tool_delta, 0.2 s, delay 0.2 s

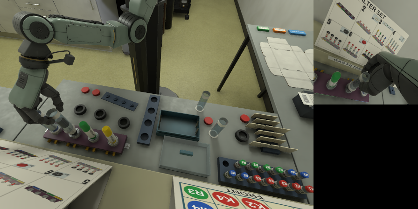R -347 426 256, 2 100 -1, -44 0 -90, 27, tips 19 32 149, 31 78 150, 8 77 150, -14 52 68. Base. Camera 622, 1 82 57, 100 -2 0

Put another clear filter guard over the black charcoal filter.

R498499536500500500485t501514497i499491498m500496499r500499500 B500500500
